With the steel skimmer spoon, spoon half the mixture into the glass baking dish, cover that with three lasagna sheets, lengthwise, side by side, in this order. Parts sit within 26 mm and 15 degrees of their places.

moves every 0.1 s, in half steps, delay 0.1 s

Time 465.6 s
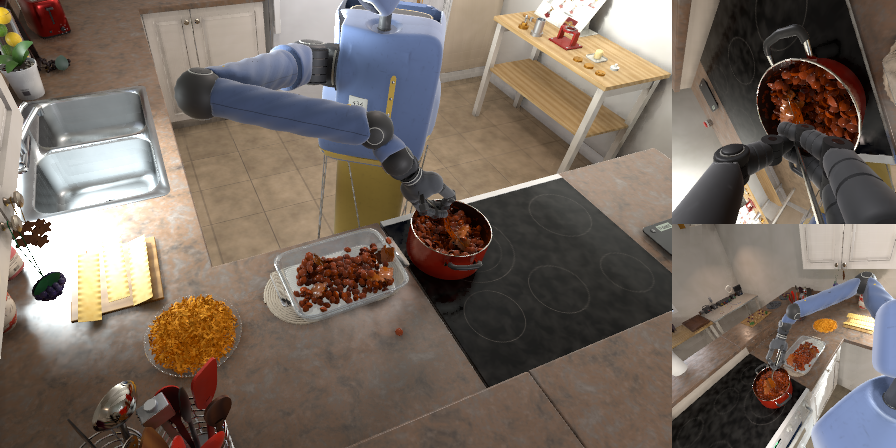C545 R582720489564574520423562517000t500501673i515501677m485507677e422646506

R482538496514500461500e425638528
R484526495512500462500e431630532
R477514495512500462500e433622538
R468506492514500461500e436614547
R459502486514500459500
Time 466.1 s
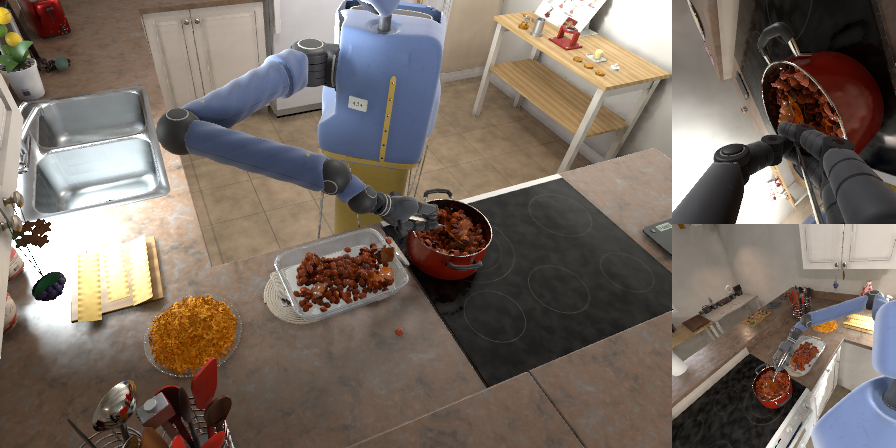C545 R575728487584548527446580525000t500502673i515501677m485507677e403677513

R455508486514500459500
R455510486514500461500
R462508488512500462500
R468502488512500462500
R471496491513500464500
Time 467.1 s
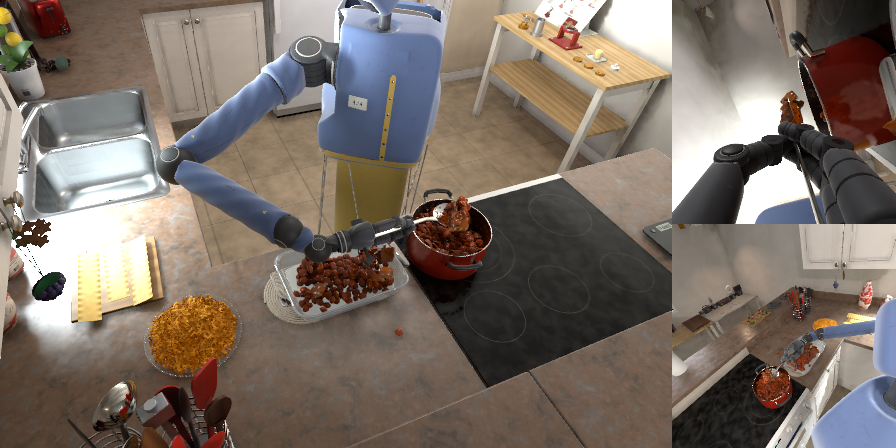C545 R557726481595490531496591541000t500502673i515501677m485507677e389720533

hold
R503496501501500497500
hold
hold
hold
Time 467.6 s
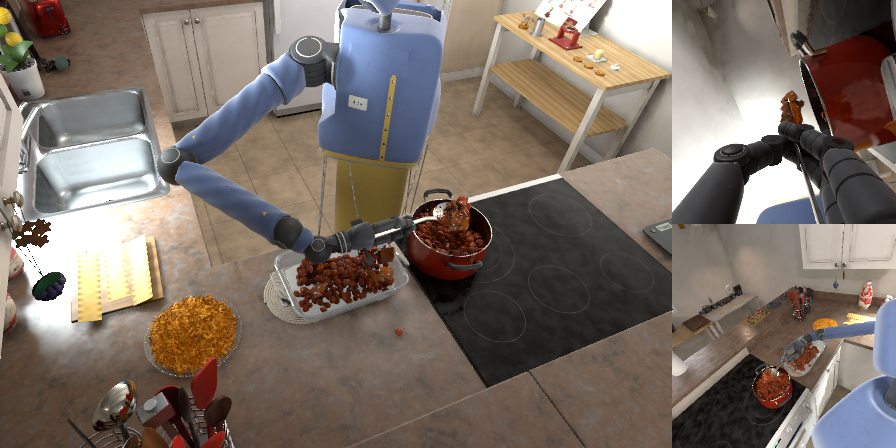C545 R557726481595490531496591542000t500502673i515501677m485507677e389721533

hold
hold
R479498501501504497500
R453498497501508497500
R422496495499512498500
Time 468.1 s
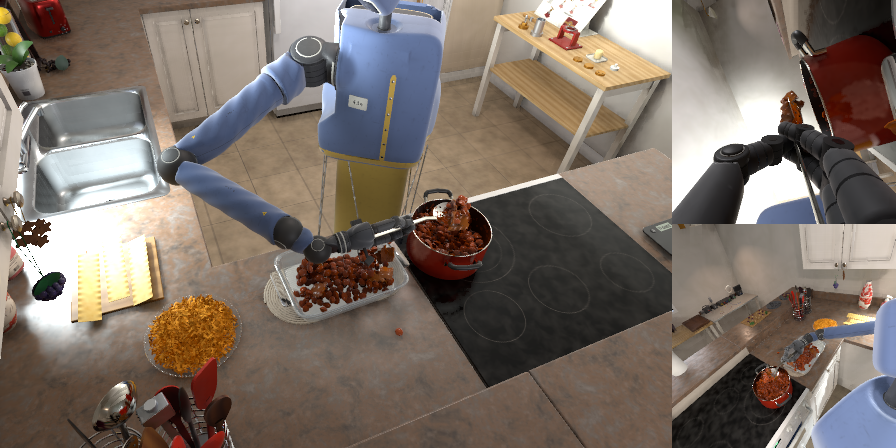C545 R556726481595489530497591542000t500502673i515501677m485507677e388721535

R408496495499514498500
R399498494501516497500e433484582
R396498493501516497500e436484585
R396496493499516498500e443490587
R399498494500516500500e449492587
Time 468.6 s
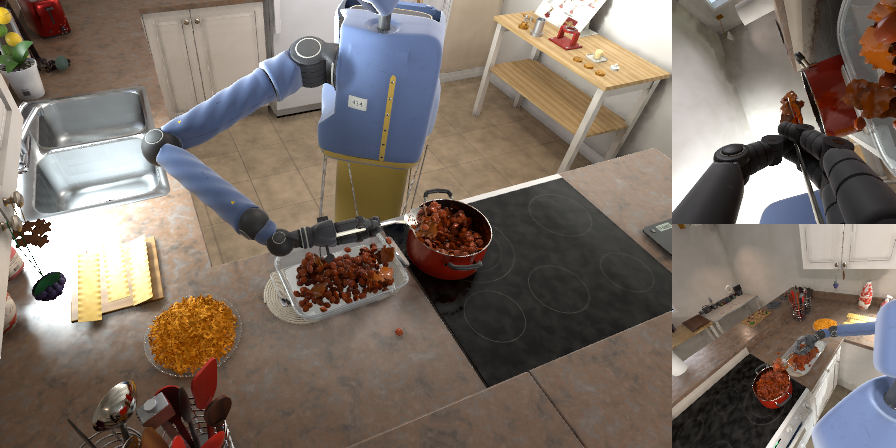C545 R531726479598489516504591542000t500502673i515501677m485507677e372717554

R397500495501514502500
R397502495501510502500
R399506496501508504500
R400508498500508506500
R403508499501508508500
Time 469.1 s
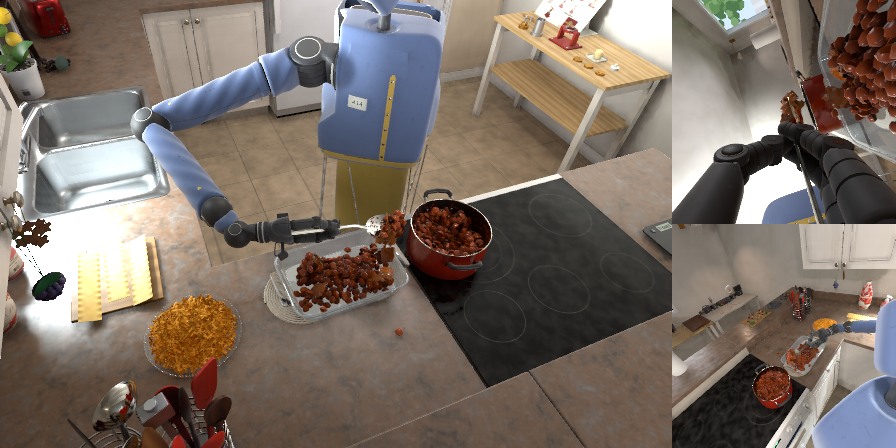C545 R502727477600491504506591542000t500502673i515501677m485507677e359712575

R403508499501508508500
R403508499498508507500
R403510499498508507500e479466551
R404508499501508508500e482464546
R408504497501506510500e486466539
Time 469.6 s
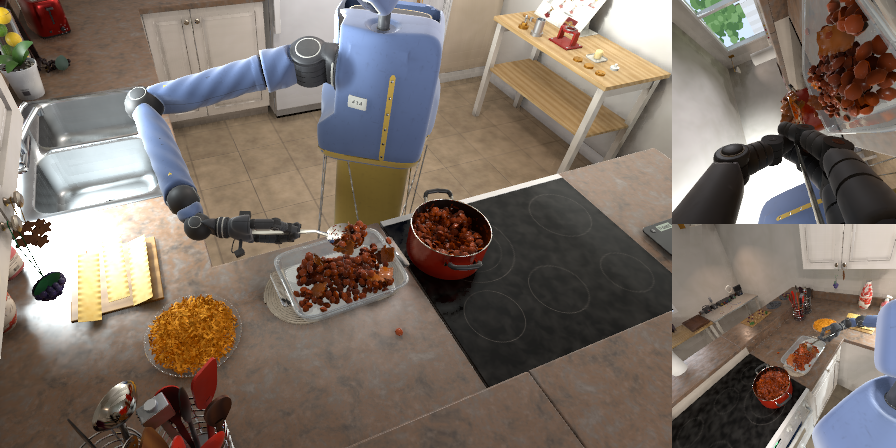C545 R475731476600499496502591541000t500502673i515501677m485507677e352703591

R430496498500504519500e489458531
R455484498501504529500e491448516
R487474498501502535500
R510470499502500537500
R525472500504500537500
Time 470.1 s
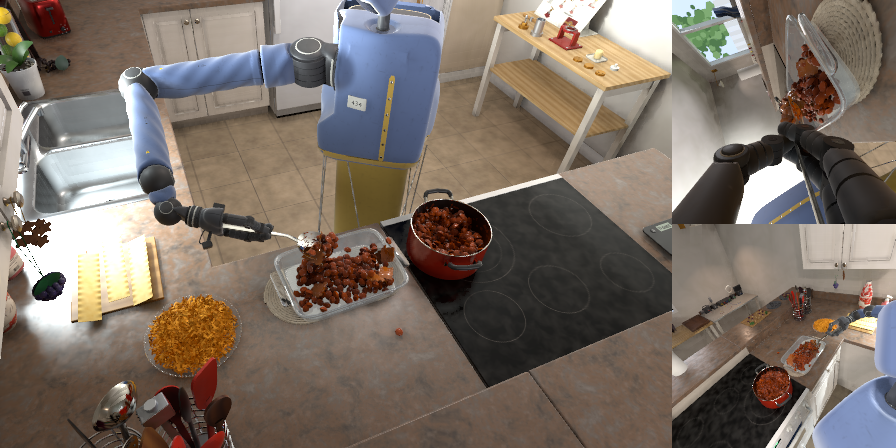C545 R459729475597523491483589542000t500502673i515501677m485507677e349688597

R532472500504498537500
R535470499503498539500
R542466499503498539500
R544462498502500537500
R548456498502500537500
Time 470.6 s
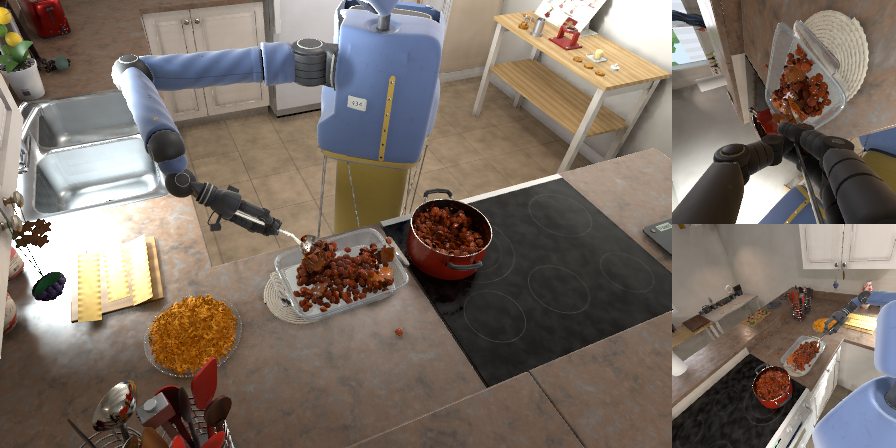C545 R466724475585551492457578545000t500502673i515501677m485507677e351676588

R550456498504498537500
R552458499504498537500
R556462498502500537500
R558464497502500537500e556414416
R561468498504498537500
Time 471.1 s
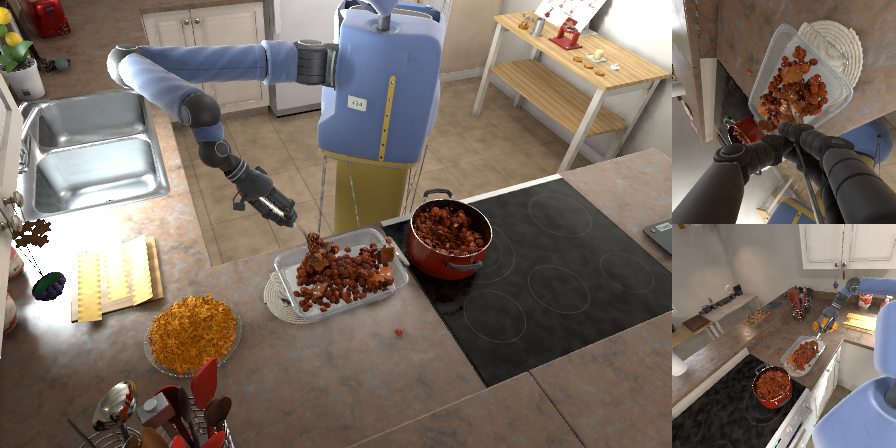C545 R478715474563577494433559546000t500502673i515501677m485507677e360659569

R563472498505498539500
R566480496503500539500e587406409
R566484496502500537500e598386422
R565488499504500537500e610376433
R561492498503500535500e615384442
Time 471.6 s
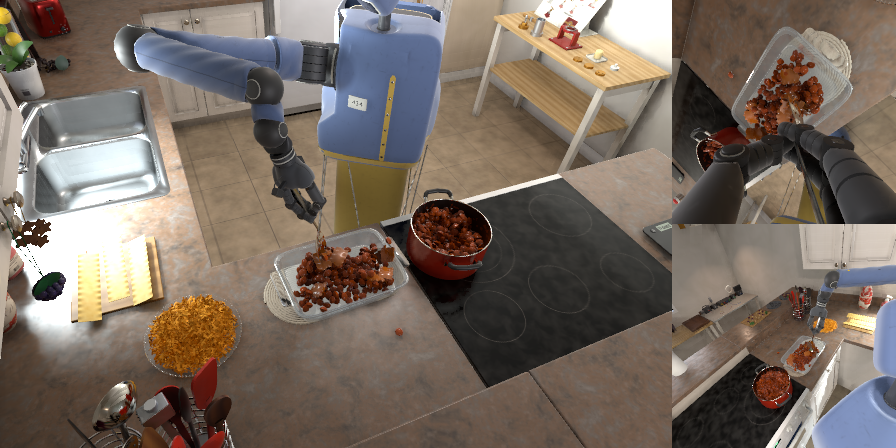C545 R494709472531595497417528547000t500502673i515501676m485506677e388625543

R549496500501500527500e599412456
R534496499500500519500e574438471
R517498501499500511500
hold
hold
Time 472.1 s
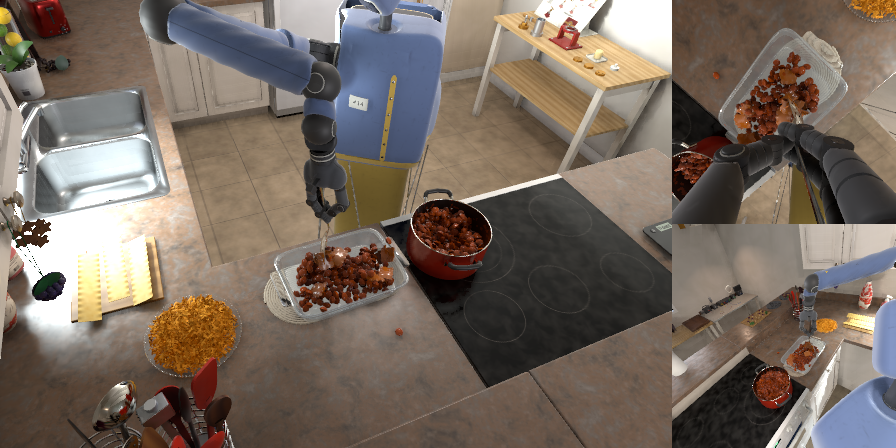C545 R503709472512599498413512548000t500502673i515501676m485506677e404611536

hold
hold
R505498503501500502500
hold
hold
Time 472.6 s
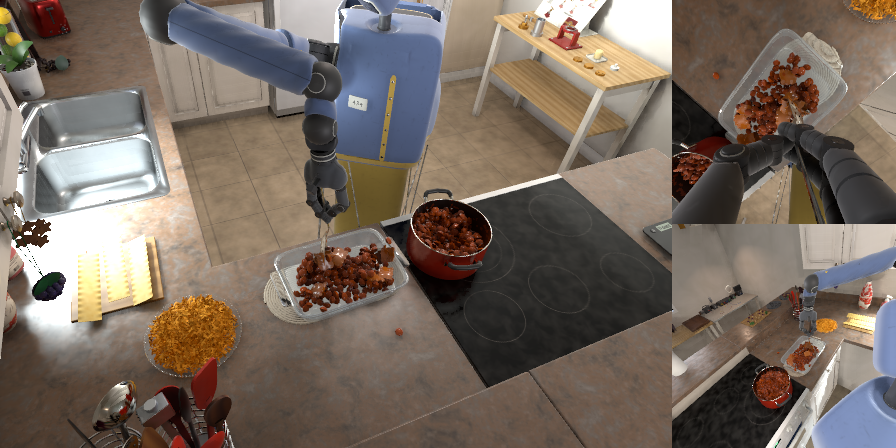C545 R503709472512599498413512548000t500502673i515501676m485506677e404611536

hold
hold
hold
hold
hold
